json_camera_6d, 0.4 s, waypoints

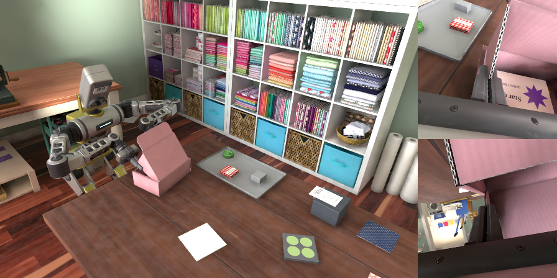R -327 136 1463, 75 61 -24, 56 -41 72, 2. L -201 43 1631, 76 61 -22, -54 40 -75, 2. Base. Camera 962, 2 -87 -49
{"right": {"position": [-0.327, 0.136, 1.463], "rotation": [-0.344, 0.676, 0.651, 0.563, -0.406, 0.720], "gripper": 0.002}, "left": {"position": [-0.201, 0.043, 1.631], "rotation": [0.364, -0.688, -0.628, -0.535, 0.397, -0.746], "gripper": 0.002}, "base": [0.000, 0.000, 0.000]}

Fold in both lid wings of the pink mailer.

{"right": {"position": [-0.327, 0.136, 1.463], "rotation": [-0.350, 0.675, 0.649, 0.562, -0.403, 0.722], "gripper": 0.000}, "left": {"position": [-0.201, 0.044, 1.631], "rotation": [0.363, -0.685, -0.631, -0.540, 0.397, -0.742], "gripper": 0.018}, "base": [0.000, 0.000, 0.000]}
